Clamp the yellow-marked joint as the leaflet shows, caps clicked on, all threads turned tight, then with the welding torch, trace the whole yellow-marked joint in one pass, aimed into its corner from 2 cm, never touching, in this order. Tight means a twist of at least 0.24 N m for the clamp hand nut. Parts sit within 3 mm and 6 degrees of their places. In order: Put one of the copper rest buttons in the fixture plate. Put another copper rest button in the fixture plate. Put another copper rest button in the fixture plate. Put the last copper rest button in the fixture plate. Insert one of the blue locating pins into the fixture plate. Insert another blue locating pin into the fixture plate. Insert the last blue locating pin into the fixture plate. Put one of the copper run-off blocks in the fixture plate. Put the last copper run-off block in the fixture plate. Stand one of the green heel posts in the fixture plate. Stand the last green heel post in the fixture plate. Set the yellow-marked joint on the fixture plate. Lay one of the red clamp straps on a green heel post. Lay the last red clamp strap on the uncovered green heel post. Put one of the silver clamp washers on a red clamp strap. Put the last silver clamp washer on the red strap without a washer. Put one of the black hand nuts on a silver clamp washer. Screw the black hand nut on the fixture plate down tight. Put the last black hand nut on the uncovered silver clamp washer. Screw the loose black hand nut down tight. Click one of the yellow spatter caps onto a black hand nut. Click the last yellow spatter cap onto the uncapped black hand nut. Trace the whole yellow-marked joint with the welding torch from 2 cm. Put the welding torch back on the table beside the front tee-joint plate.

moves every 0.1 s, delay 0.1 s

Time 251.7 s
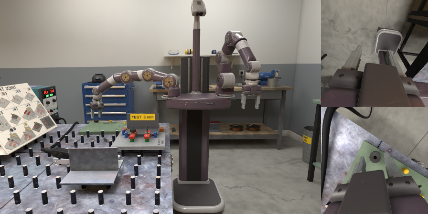C511 R370603678482596521576500565052e442520650 L628562559500600500400500507065e617460610

R501514500500497500500
R501512500
R502509500
hold
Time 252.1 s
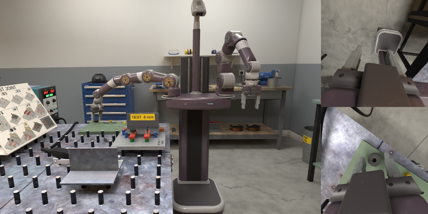C511 R370609678482596520574500567052e441524650 L628562559500600500400500507065e617460610

hold
hold
R500499499500500500471
hold
